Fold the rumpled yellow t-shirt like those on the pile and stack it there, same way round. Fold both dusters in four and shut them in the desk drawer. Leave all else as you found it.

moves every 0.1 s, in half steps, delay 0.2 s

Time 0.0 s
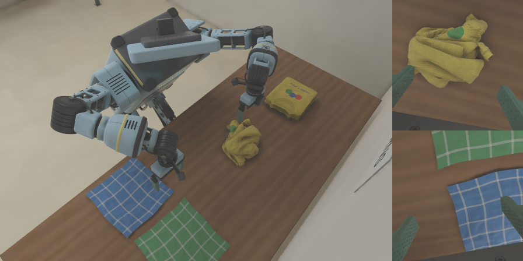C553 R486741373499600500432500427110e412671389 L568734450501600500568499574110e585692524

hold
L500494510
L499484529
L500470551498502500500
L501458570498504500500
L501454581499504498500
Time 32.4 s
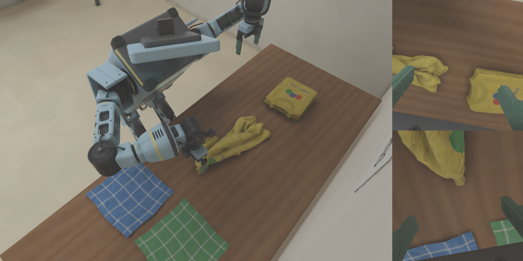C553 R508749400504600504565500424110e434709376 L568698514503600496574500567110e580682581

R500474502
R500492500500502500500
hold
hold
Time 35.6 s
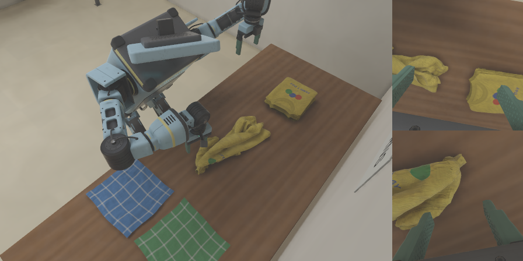C553 R512756417500600500410500456062e445706378 L568698514503600496574500567110e580682581

R502518511500536500500
R502518511500536498496
R503520513502538499500
R503520513502538500497e508502502
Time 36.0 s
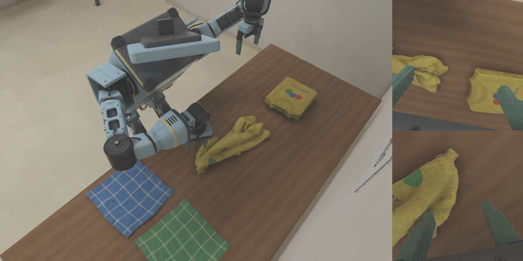C553 R512760420500600500401500483058e447707379 L568698514503600496574500567110e580682581

R502518511500538500500e506500501
R502516511500536500500e506500501
R501518513500536500500
R503518511500536500497
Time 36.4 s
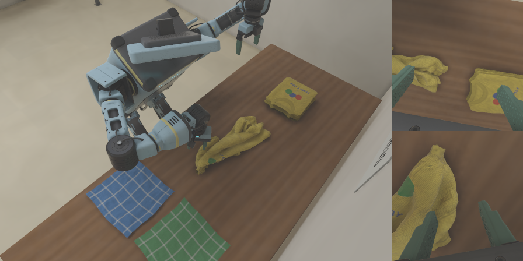C553 R513764423500600500401500515055e449708379 L568698514503600496574500567110e580682581

R502516509500530500500
R502510507500522500500
hold
hold
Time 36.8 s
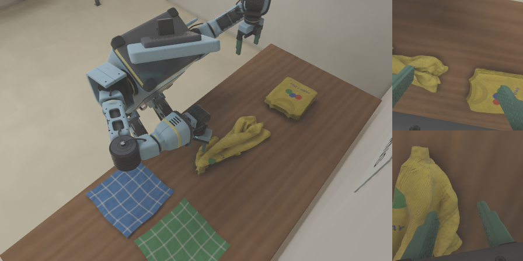C553 R513767425500600500406500535052e451709380 L568698514503600496574500567110e580682581

R500500500500500500500
hold
R500506500
R500526500
R500550498
R500560498
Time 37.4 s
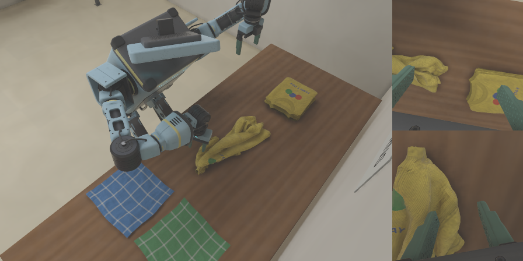C553 R513768425500600500406500535052e451711380 L568698514503600496574500567110e580682581

R500556500
R502534500
hold
hold
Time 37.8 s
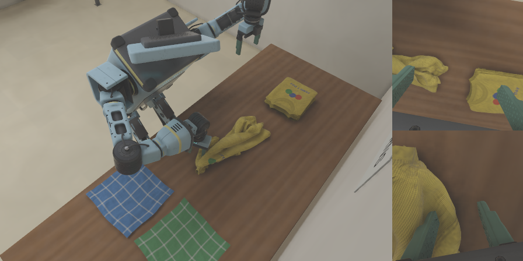C553 R513780425499600500406499535052e451717380 L568698514503600496574500567110e580682581

R498500500
hold
R500502500
R500506500
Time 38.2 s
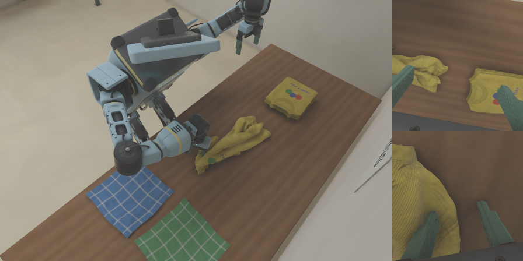C553 R513781424500600500406500535052e451717380 L568698514503600496574500567110e580682581

R500510500
R500510500
R500510500e502498500
R500512500
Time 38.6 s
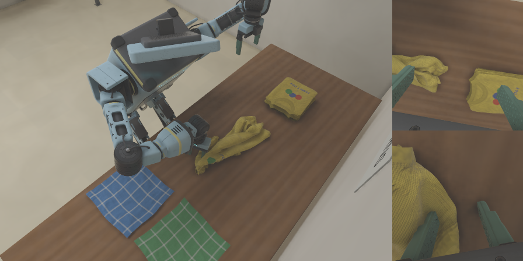C553 R513782424500600500406500535052e451718380 L568698514503600496574500567110e580682581

R500500500
hold
hold
hold
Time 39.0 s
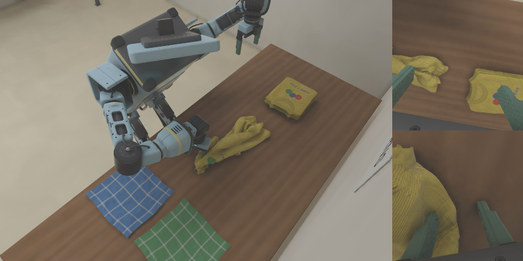C553 R513782424500600500406500535052e451717380 L568698514503600496574500567110e580682581

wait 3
R500502500
R500504500
hold
R500504500500500500492
hold
hold
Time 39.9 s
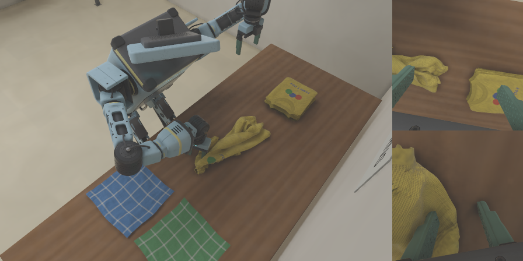C553 R513782424500600500406500535045e451717380 L568698514503600496574500567110e580682581

hold
R498506500501500502491
hold
R498504501500500500491
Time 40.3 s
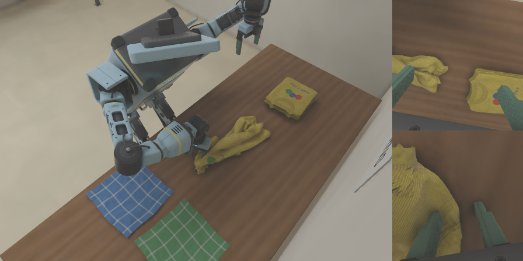C553 R514782424500600500406501535037e451717380 L568698514503600496574500567110e580682581

hold
R498504500501500502491
hold
R498506500500500502491
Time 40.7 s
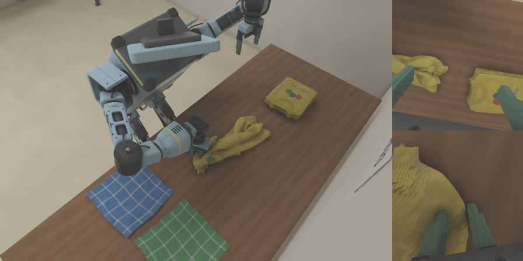C553 R514782424501600500406500535018e451717380 L568698514503600496574500567110e580682581

hold
hold
hold
R498504501502500500495
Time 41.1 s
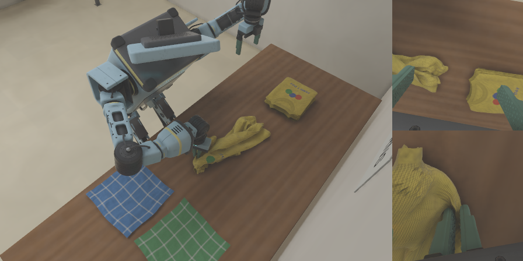C553 R514782424500600500406500535008e451717380 L568698514503600496574500567110e580682581

hold
R498506500
R498506500500500502500
hold
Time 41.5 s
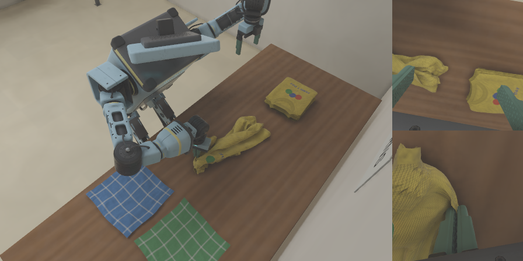C553 R513782424501600501406500535002e451717379 L568698514503600496574500567110e580682581

hold
hold
hold
R500504500
hold
R498506500
hold
hold
hold
R498504500
hold
hold
R500506500
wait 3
R498504500
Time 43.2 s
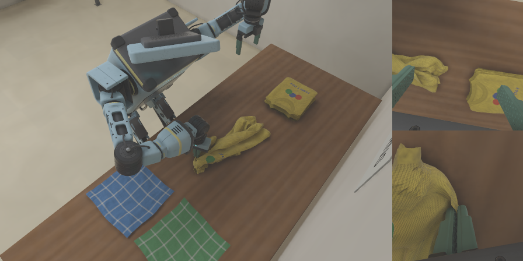C553 R513782425500600500406500535002e451717380 L568698514503600496574500567110e580682581

hold
hold
hold
R500506500
hold
hold
hold
hold
R498504500
hold
hold
R500506500
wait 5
R500504500
hold
hold
hold
hold
R500506500
hold
hold
hold
hold
R498504500
hold
hold
R500506500
hold
hold
R502484499
R507460498500498500500
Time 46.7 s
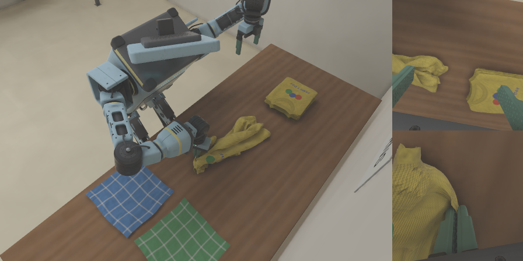C553 R513782425500600500406500535002e451718380 L568698514503600496574500567110e580682581

R511432498500496500500
R513414497500494500500
R517414496500490500500e509452506
R519420496500484500500e514456510
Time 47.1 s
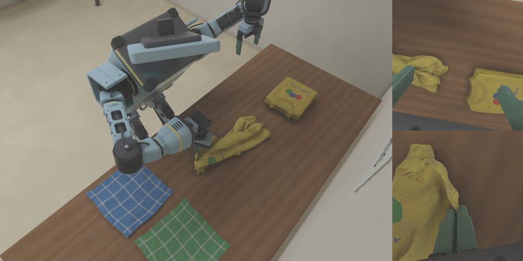C553 R515769424500600500406500533002e452711380 L568698514503600496574500567110e580682581

R523430497498476500500e518462511
R526438496498468500500
R526442494500466500500
R526444496500464502500
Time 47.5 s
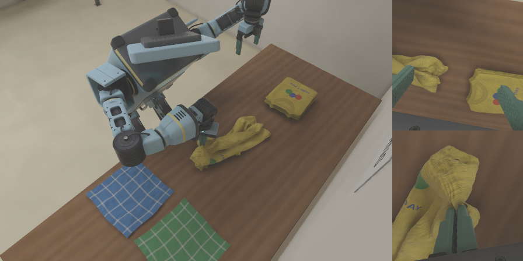C553 R521753423500600500401500516002e455703382 L568698514503600496574500567110e580682581

R528444494500464500500
R528446494500466500500
R526446496500466500500
R528446496500464500500
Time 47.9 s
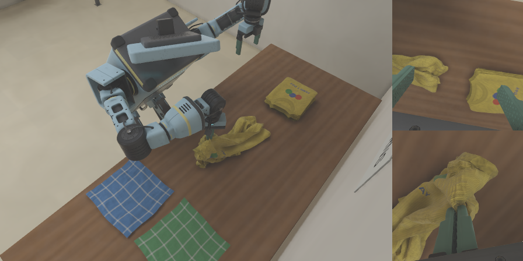C553 R527739422500600500401500486002e460698385 L568698514503600496574500567110e580682581

R528446496498464500500
R525450498496466501500e521470522
R523454497492466500500e517458525
R524456495488468499500e516450529
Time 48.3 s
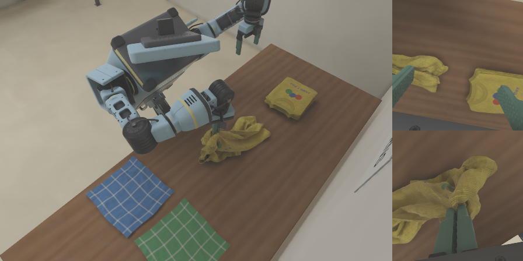C553 R533728421500600499408499460002e465693389 L568698514503600496574500567110e580682581

R524458495486468499500e514460526
R523460497486468499500e519472525
R523462497485468501500e519476525
R523460497485468501500
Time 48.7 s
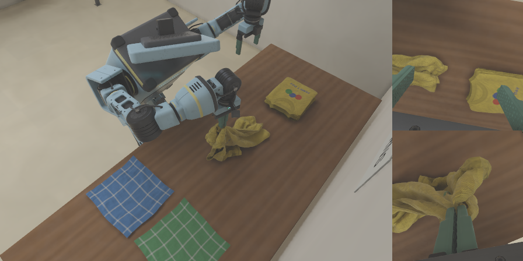C553 R538720420502599490419495441002e469684395 L568698514503600496574500567110e580682581

R523460499486468499500
R523460497486468499500
R523460497486468499500
R525460498485468501500
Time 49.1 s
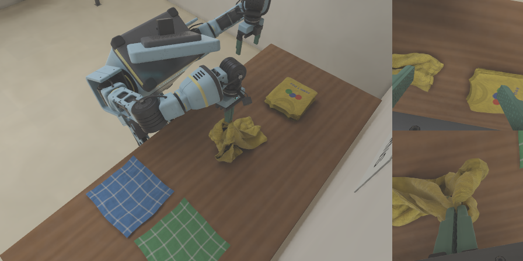C553 R543711420505598480436488424002e472679401 L568698514503600496574500567110e580682581

R525460498485468501500
R525462500486468499500
R523460499486468499500
R523458499486468499500
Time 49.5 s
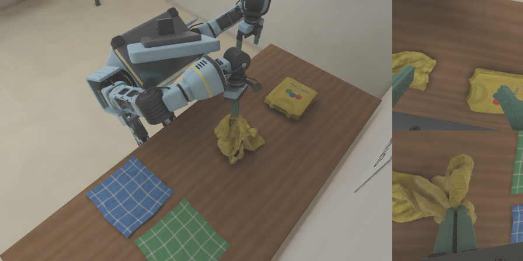C553 R548702419511595472456480412002e475675406 L568698514503600496574500567110e580682581

R525458500486468499500
R527460500486468499500e505478524
R527460500484468498500e503478523
R525460500480470497500e503480523
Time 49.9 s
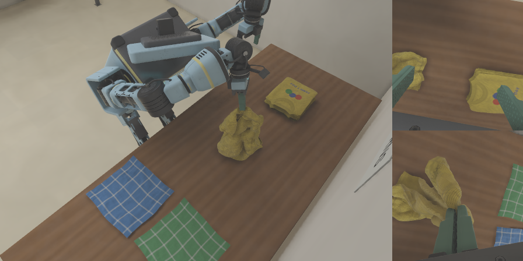C553 R554693419520592466479471407002e477671411 L568698514503600496574500567110e580682581

R525460500478472497500
R526460502479472495500
R528460503479474493500
R526458502477474492500
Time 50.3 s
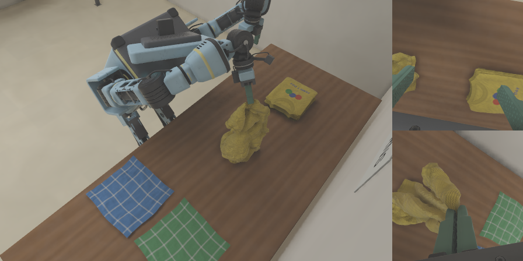C553 R560684419530586458499457410002e477667416 L568698514503600496574500567110e580682581

R526460504477474494500
R528460505477474494500
R528460505477474494500
R526458504477474494500
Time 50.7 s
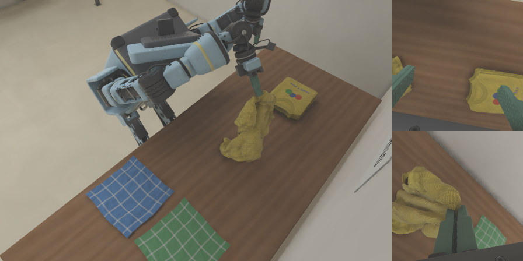C553 R566675420543576452513442420002e477664419 L568698514503600496574500567110e580682581

R525458506479472493500e504500501
R527458507479472493500e507508498
R528460505477474494500e510510500
R525462506477476494500e510512500
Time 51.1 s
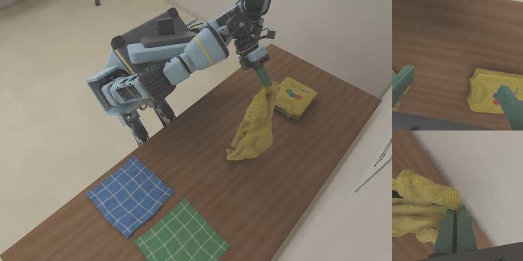C553 R571666421556566450526429435002e478664420 L568698514503600496574500567110e580682581

R521468505483480494500e507510498
R514476503489484495500e505506497
R508486502492492498500
hold
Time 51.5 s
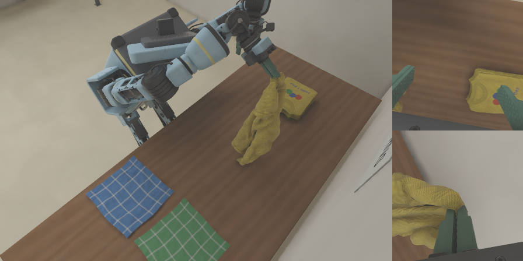C553 R576659423566557452532420449002e479666420 L568698514503600496574500567110e580682581

hold
hold
hold
hold
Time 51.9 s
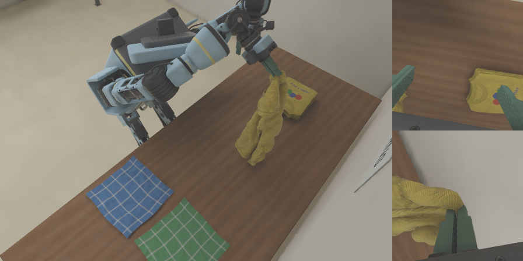C553 R577659423567556451533419451002e480666420 L568698514503600496574500567110e580682581

hold
hold
hold
hold
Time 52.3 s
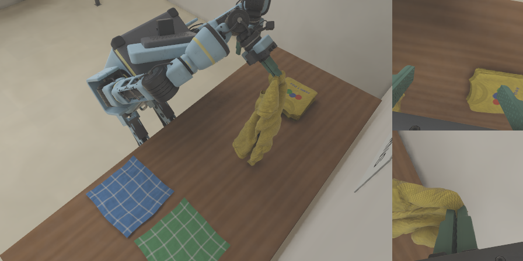C553 R577659423567556451533419451002e480666420 L568698514503600496574500567110e580682581

hold
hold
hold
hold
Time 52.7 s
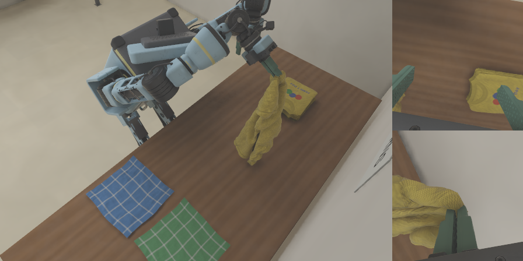C553 R576659422567556451533419451002e480666420 L568698514503600496574500567110e580682581

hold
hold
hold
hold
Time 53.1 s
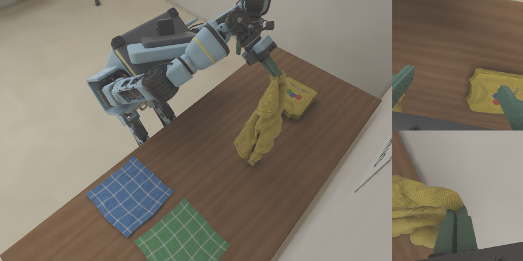C553 R576659422567556451533419451002e480666420 L568698514503600496574500567110e580682581

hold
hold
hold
L505500497499496506500
L509502496497490512500
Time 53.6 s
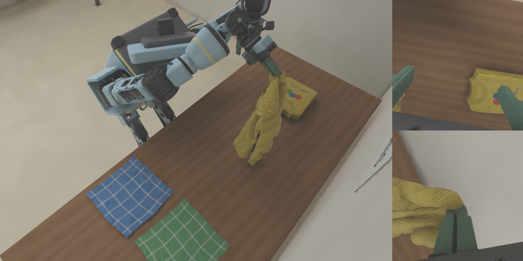C553 R576659422567556451533419451002e480666420 L568698514503600496574500567110e580682581

L514502493497484520500e511520497
L517502490496480524500e514524491
L519502488496478526500e514526493
L519502488496478526500
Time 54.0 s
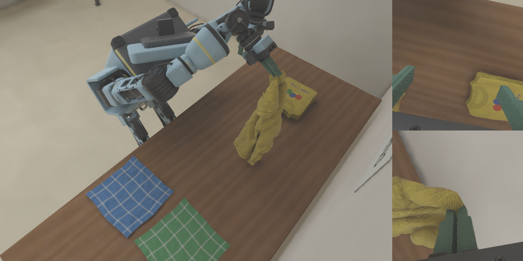C553 R576659423567556451533419451002e480666420 L570698513492600494567510574110e582686580

L519502488495478528500
L519502488495478528500
L519500488496480526500
L519500488494480525500
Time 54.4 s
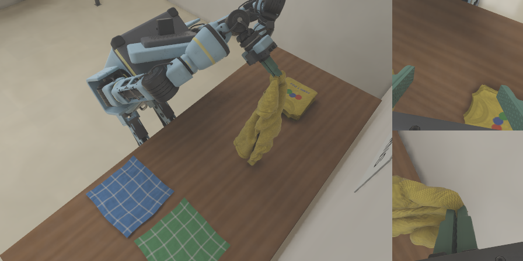C553 R576659423567556451533419451002e480666420 L575698510471595487547526584110e584690580

L520500486494478525500
R500500500 L520500486496478526500
L520498486496478526500
L520498486496478526500
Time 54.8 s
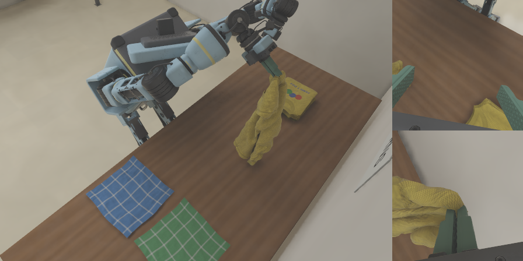C553 R576659423567556451533419451002e480666420 L579698507458588478530536588110e585693581

L520500486495478528500
L522500487495478528500
L520498484496478526500
L516498483496480526500
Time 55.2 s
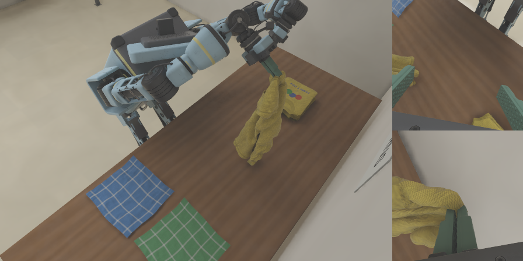C553 R576659422567556451533419451002e480666420 L583698504445577468506542590110e585696582

L517500481494480525500
L517500480494478525497
L515498479495478528500e498510510
L513498479495478528496e498508510
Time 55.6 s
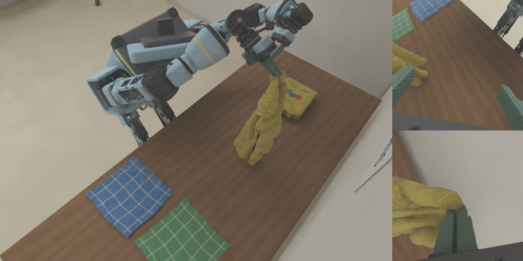C553 R576659422567556451533419451002e480666420 L588698500437564455483545588110e586699583

L512498476496478526500
L511500474496478526500
L511500474496478526500
L511500474496478526496
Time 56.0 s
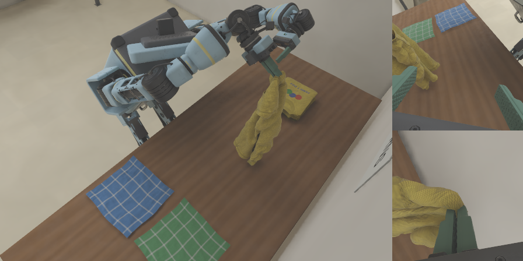C553 R576659422567556451533419451002e480666420 L591698494434547441457541581104e585702584

L511500474493478527500
L511500474493478527500
L512500474496478526500
L512500474496478526496
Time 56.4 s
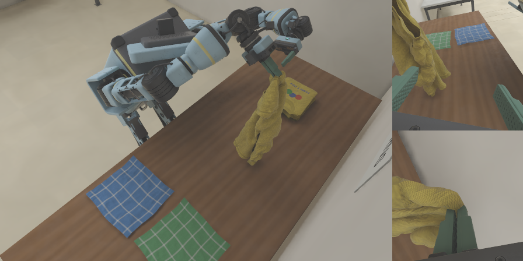C553 R577659422567556451533419451002e480666420 L593698489437531429437533570100e585705587

L512500474495478528500
L512500474495478528497
L512502474496478526500
L514500475494480525500
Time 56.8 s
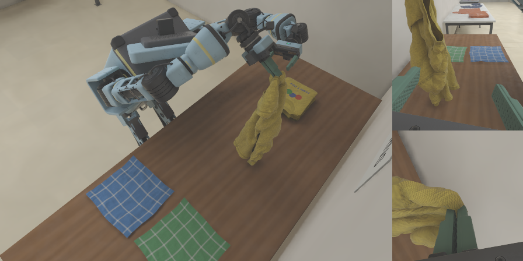C553 R577659422567556451533419451002e480666420 L595698484444518419422522559093e584708589

L514500475494478525500
L514502477496478526497
L511502482497484522500
L509500488497488514500
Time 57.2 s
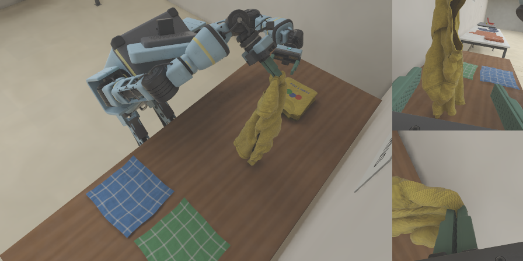C553 R577659422567556451533419451002e480666420 L598698478456505410411508545090e583710591

L506500493498494508500
L500500498500498502500
hold
hold
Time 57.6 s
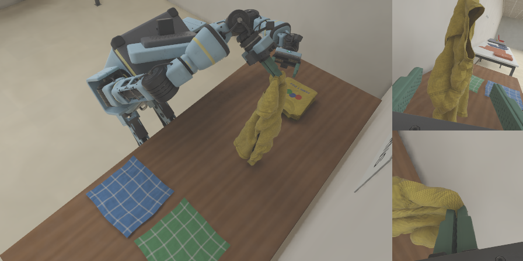C553 R577659422567556451533419451002e480666420 L600698475462500407407499538090e583711592

L490510489500496500497
L479524478500494500493
L469538468500490500500e499502504
L460548460500486500495
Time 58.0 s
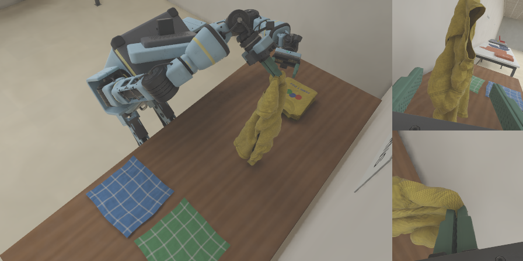C553 R577659422567556451533419451002e480666420 L598700474464500407407500536083e583712592

L456552454500484500500
L454554454502486500495
L456552454502486500500
L457550457500486500497
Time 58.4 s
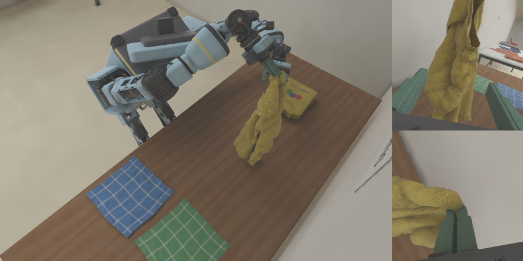C553 R576659422567556451533419451002e480666420 L590710465474500404404500526073e583714591

L465542465500488500500
L475530475500490500500
L486514488
hold
